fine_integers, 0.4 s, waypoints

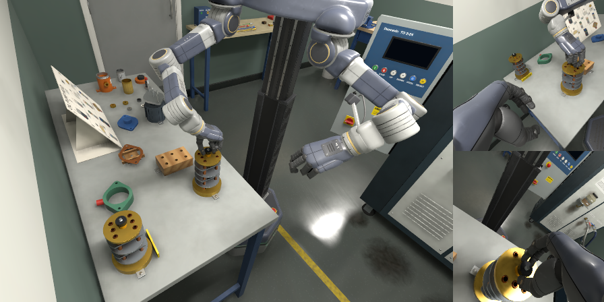R 422 2 1018, 0 0 -100, -93 37 0, 22, tips 15 26 125, 24 64 126, 6 62 126, -10 40 66, -21 39 60. L 422 330 1151, -22 -26 -94, -77 64 0, 28, tips 15 -25 125, 24 -68 126, 6 -69 126, -10 -40 66, -22 -39 60. Base. Camera 958 414 1613, -64 -40 -66, -59 81 8
42166,171,101833,-17576,26008,43,2218,1509,2618,12481,2385,6424,12568,638,6249,12581,-999,4027,6591,-2111,3939,5954,42228,32995,115127,11938,-25575,2112,2836,1486,-2531,12477,2416,-6847,12576,602,-6887,12588,-1009,-3984,6567,-2150,-3930,5971,0,0,0

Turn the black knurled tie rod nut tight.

42271,44,101693,-6865,30690,-69,460,1722,4488,11904,2287,5679,12330,591,5643,12242,-999,4028,6291,-2111,3939,5654,42285,32981,115101,11939,-25569,2104,2845,1494,-2487,12483,2416,-6892,12573,598,-6935,12583,-1011,-3984,6555,-2123,-3932,5976,3,4,-1
